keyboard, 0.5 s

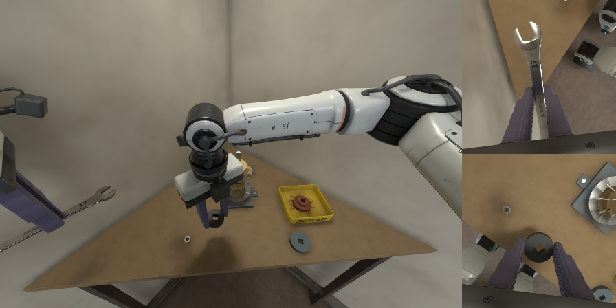R -41 393 229, 0 100 0, 83 0 56, 45. L -327 284 161, 0 100 0, 71 0 -71, 17. Base. Camera 505, 0 64 77, 100 0 0

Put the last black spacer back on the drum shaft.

R> d23 r118 w56 q7 x10 L> x17
